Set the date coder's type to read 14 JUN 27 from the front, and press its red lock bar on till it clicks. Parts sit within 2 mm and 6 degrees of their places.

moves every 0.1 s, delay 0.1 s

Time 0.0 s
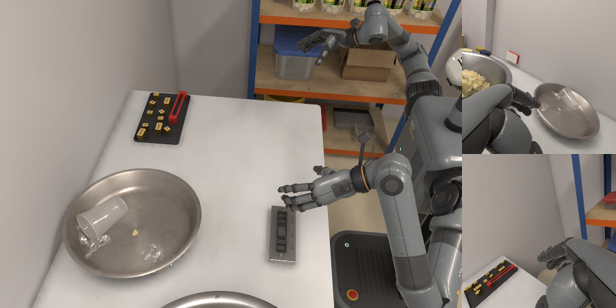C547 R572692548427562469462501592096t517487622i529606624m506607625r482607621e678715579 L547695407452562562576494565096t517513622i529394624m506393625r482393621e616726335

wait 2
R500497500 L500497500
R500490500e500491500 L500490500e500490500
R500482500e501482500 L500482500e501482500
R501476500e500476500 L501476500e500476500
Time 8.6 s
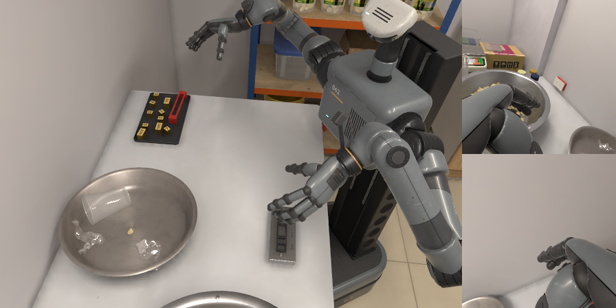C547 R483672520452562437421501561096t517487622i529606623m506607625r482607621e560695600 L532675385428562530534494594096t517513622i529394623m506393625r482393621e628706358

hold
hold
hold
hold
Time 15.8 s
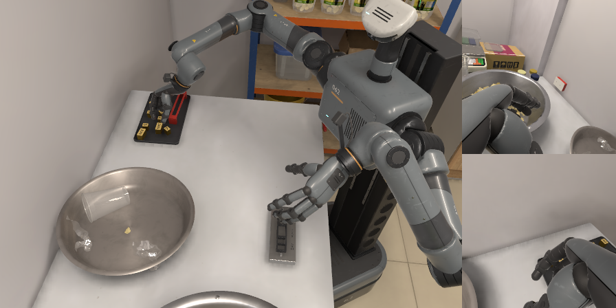C547 R440733511478584451435525571018t517523624i526569625m506544575r487540567e528675581 L532675385427562530534494594096t517513622i529394623m506393625r482393621e629706358

R486514538506508500500e502488499
R488513539506508500500e501491499
R489510540505508500500e502492500
R491509540505508500500e503490500
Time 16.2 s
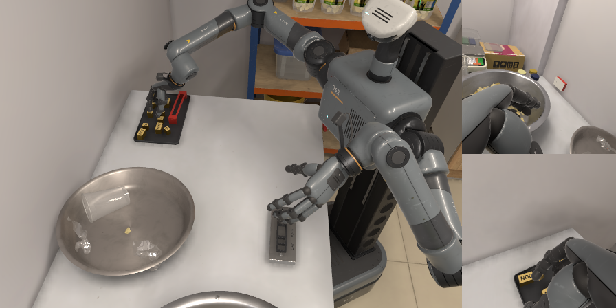C547 R434739528473588460444519580018t517523624i526569625m506544575r487540567e529670581 L532675385428562530534494594096t517513622i529394623m506393625r482393621e629706358

R493507538504507501500e503491500
R494506536504507501500e503494501
R496505534504507501500e503495501
R497504531503506500500e503495501
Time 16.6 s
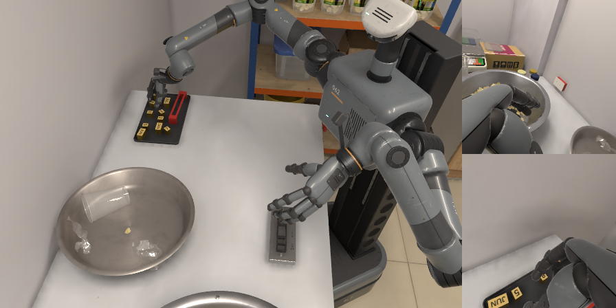C547 R431742545468590469453514587018t517523624i526569625m506544575r487540567e530667581 L532675385427562530534494594096t517513622i529394623m506393625r482393621e629706358

R498503527503505500500e503496501
R499503524503504501500e502497501
R499502520502503501500e502497501
R500501516501503500500e502497501
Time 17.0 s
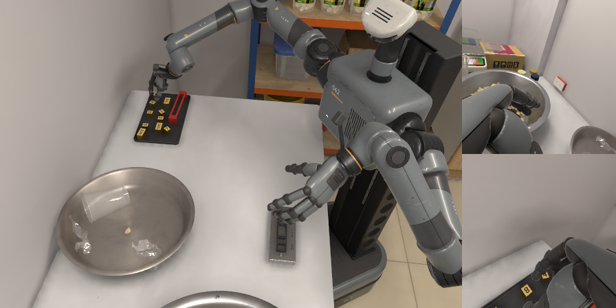C547 R430743555466590474458510590018t517523624i526569625m506544575r487540567e531666582 L532675385428562530534494594096t517513622i529394623m506393625r482393621e629706358

R500501512501502500500
R500501508501502500500
R500500503501501500500
R500500500
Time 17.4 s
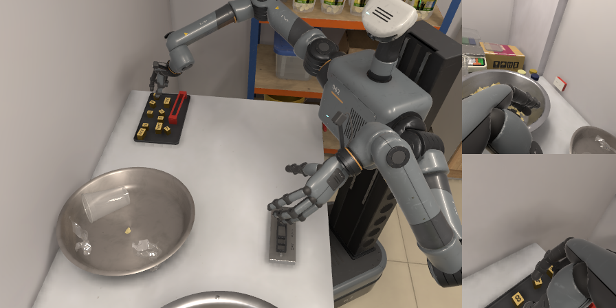C547 R430744559465591476460509591018t517523624i526569625m506544575r487540567e532665582 L532675385428562530534494594096t517513622i529394623m506393625r482393621e629706358

hold
hold
hold
hold
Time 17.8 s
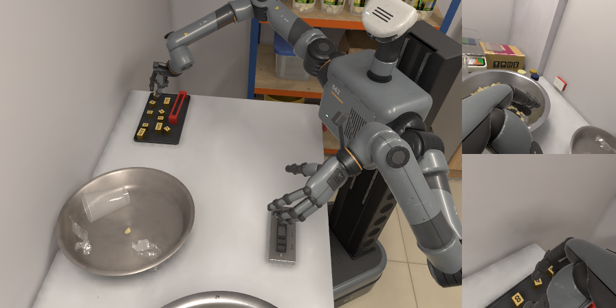C547 R430744559465591476460509591018t517523624i526569625m506544575r487540567e532665582 L532675385428562530534494594096t517513622i529394623m506393625r482393621e629706358

hold
hold
hold
hold
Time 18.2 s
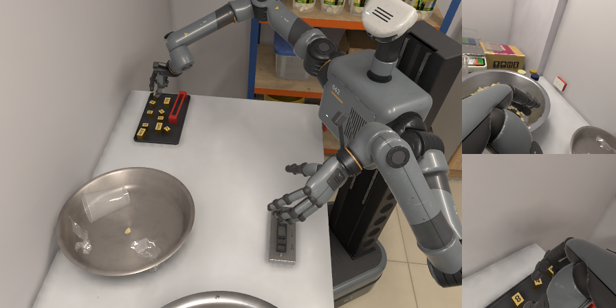C547 R430744559465591476460509591018t517523624i526569625m506544575r487540567e532665582 L532676385428562530534494594096t517513622i529394623m506393625r482393621e629706358

hold
hold
hold
hold
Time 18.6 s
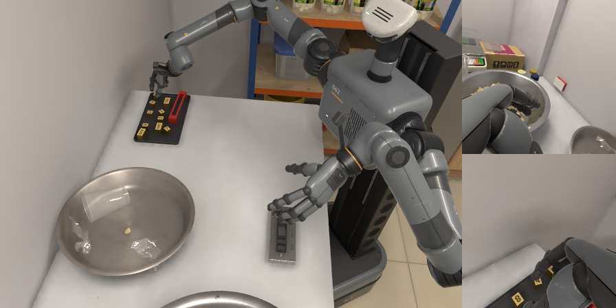C547 R430744559465591476460509591018t517523624i526569625m506544575r487540567e532665582 L532675385428562530534494594096t517513622i529394623m506393625r482393621e629706358

hold
hold
hold
hold
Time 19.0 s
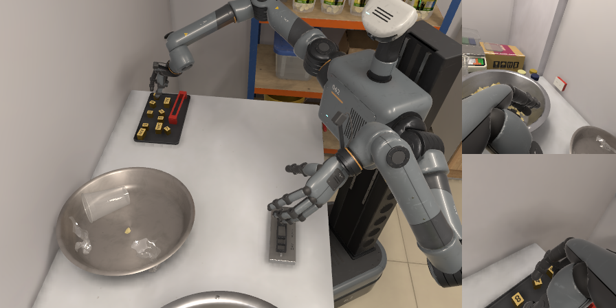C547 R430744559465591476460509591018t517523624i526569625m506544575r487540567e532665582 L532676385428562530534494594096t517513622i529394623m506393625r482393621e629706358

hold
hold
hold
hold
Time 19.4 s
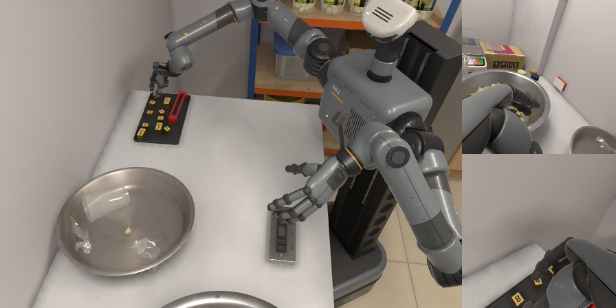C547 R430744559465591476460509591018t517523624i526569625m506544575r487540567e532665582 L532675385428562530534494594096t517513622i529394623m506393625r482393621e629706358

hold
hold
hold
hold
